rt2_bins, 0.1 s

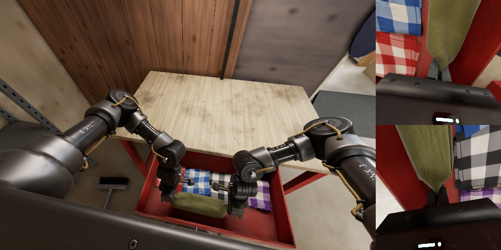R 266 -145 744, -21 0 -98, 98 0 -21, 5. L 266 118 744, -21 0 -98, -98 0 21, 5. Base. Camera 126 14 1457, 63 12 -77, 18 -98 0

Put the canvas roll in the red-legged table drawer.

0 124 128 124 128 130 128 255 123 128 125 129 130 128 239 128 128 128
